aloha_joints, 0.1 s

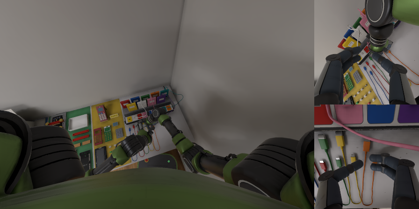R joints -34 4 76 40 -73 88, 399 75 19, 9 3 -100, 42 -91 1, 13, tips 0 -16 130, 12 14 130, -12 15 131. L joints -49 -39 139 -2 -65 89, 323 92 238, 79 11 -60, -33 -75 -57, 26, tips 0 22 146, 12 -21 147, -12 -21 147. Torso joints 816. Base. Head 3 62. Camera 96 5 953, 47 2 -88, 5 -100 0
[-0.852, -0.686, 2.422, -0.037, -1.142, 1.548, 0.20, 0.000, 0.022, 0.146, 0.012, -0.021, 0.147, -0.012, -0.021, 0.147, -0.599, 0.076, 1.328, 0.698, -1.266, 1.531, 0.10, 0.000, -0.016, 0.130, 0.012, 0.014, 0.130, -0.012, 0.015, 0.131, 0.816, 0.000, 0.000, 0.000, 0.049, 1.080]

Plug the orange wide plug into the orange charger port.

[-1.142, -0.725, 2.302, -0.149, -1.044, 1.769, 0.21, 0.000, 0.022, 0.146, 0.012, -0.021, 0.147, -0.012, -0.021, 0.147, -0.599, 0.075, 1.330, 0.698, -1.267, 1.532, 0.10, 0.000, -0.016, 0.130, 0.012, 0.014, 0.130, -0.012, 0.014, 0.130, 0.816, 0.000, 0.000, 0.000, 0.048, 1.079]
